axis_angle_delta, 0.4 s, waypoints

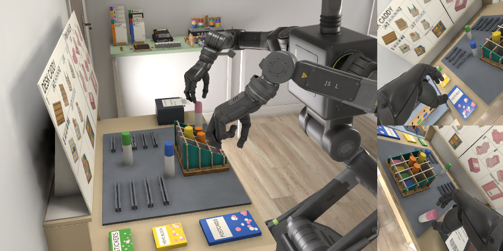R 408 -201 147, 0 0 -100, 86 51 -1, 42, tips 15 18 125, 24 75 126, 7 75 125, -10 40 66, -21 39 60. L 451 339 240, 0 0 -100, -97 26 0, 36, tips 15 -21 125, 24 -72 125, 7 -72 126, -10 -40 66, -22 -39 59. Base. Camera 693 1106 676, -17 -88 -44, -98 19 -2

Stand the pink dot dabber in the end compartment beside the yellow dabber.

right position: 0.1 0.1 -1.8; rotation: 0.20 -0.96 -0.19 0.1; thumb: 0.0 0.0 0.0; index: 0.0 0.0 0.0; middle: 0.0 0.0 0.1; ring: 0.0 0.0 0.0; little: 0.0 0.0 0.0
left position: 0.0 0.0 0.0; gripper: 3.6; thumb: 0.0 0.1 0.0; index: 0.0 0.0 0.0; middle: 0.0 0.0 0.0; ring: 0.0 0.0 0.0; little: 0.0 0.0 0.0
base: 0.0 0.0 0.0
